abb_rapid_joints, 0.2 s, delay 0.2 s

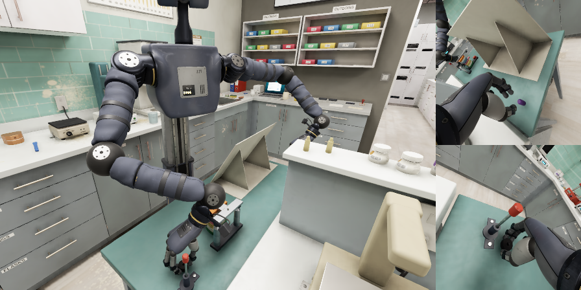R joints 44 27 -77 80 32 -105 148, 478 -234 15, 0 1 -100, -7 -100 -1, 21, tips 15 29 124, 24 65 125, 6 65 125, -10 40 62, -21 39 56. L joints 40 84 -81 81 128 -70 -132, 291 495 86, 0 0 -100, 33 95 0, 23, tips 15 -28 124, 24 -66 126, 6 -66 125, -10 -40 66, -21 -39 59. Torso joints 904. Base. Camera 867 -377 566, -77 51 -39, 55 84 1
T_ROB_R: MoveAbsJ [43.9,27.1,-77.1,79.7,31.9,-105.0,147.6], vmax, fine, tool0;
T_ROB_R: g_MoveTo 21.1;
T_ROB_R: Set_thumb [15.1,28.9,123.9];
T_ROB_R: Set_index [24.2,64.8,125.0];
T_ROB_R: Set_middle [6.0,65.2,125.0];
T_ROB_R: Set_ring [-9.7,40.0,61.8];
T_ROB_R: Set_little [-20.7,39.4,55.9];
T_ROB_L: MoveAbsJ [39.5,83.8,-80.6,80.7,127.7,-69.9,-132.3], vmax, fine, tool0;
T_ROB_L: g_MoveTo 23.2;
T_ROB_L: Set_thumb [15.3,-27.8,124.1];
T_ROB_L: Set_index [23.6,-66.3,125.8];
T_ROB_L: Set_middle [6.1,-65.9,125.2];
T_ROB_L: Set_ring [-9.9,-40.4,66.1];
T_ROB_L: Set_little [-21.1,-39.2,59.4];
Set_torso [904.3];
Set_base [0.0,0.0,0.0];

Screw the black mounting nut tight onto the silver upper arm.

T_ROB_R: MoveAbsJ [44.1,27.4,-77.0,80.6,32.0,-105.6,147.4], vmax, fine, tool0;
T_ROB_R: g_MoveTo 6.0;
T_ROB_R: Set_thumb [17.1,49.4,116.9];
T_ROB_R: Set_index [22.1,54.0,122.0];
T_ROB_R: Set_middle [5.7,55.5,120.8];
T_ROB_R: Set_ring [-9.7,39.9,58.9];
T_ROB_R: Set_little [-20.9,39.9,52.6];
T_ROB_L: Set_thumb [15.4,-27.6,124.1];
T_ROB_L: Set_middle [6.1,-66.0,125.2];
T_ROB_L: Set_ring [-10.0,-40.6,66.0];
T_ROB_L: Set_little [-21.4,-39.1,58.9];
